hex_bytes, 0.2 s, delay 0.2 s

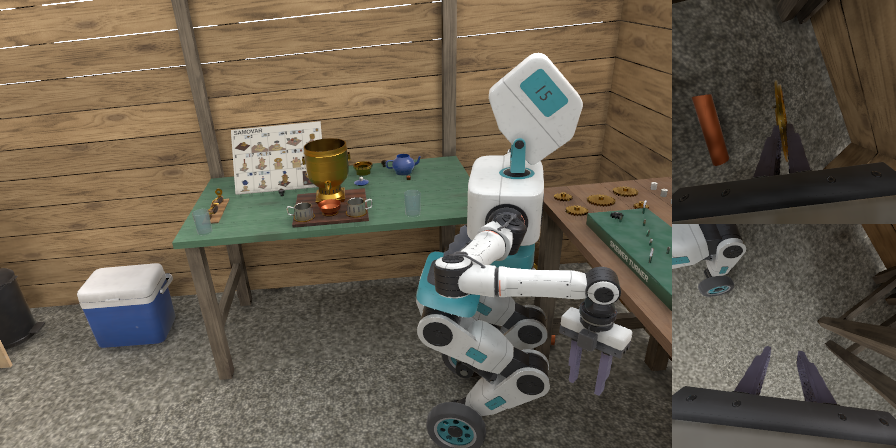R 480 881 864, 0 100 0, 67 0 -74, 46. L 737 1281 2024, 13 91 40, 30 -42 86, 11. Base. Camera 1619, -4 45 89, 100 10 0

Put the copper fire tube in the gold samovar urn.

800800800800800800A468288657857FF7A58DBFFF800800800
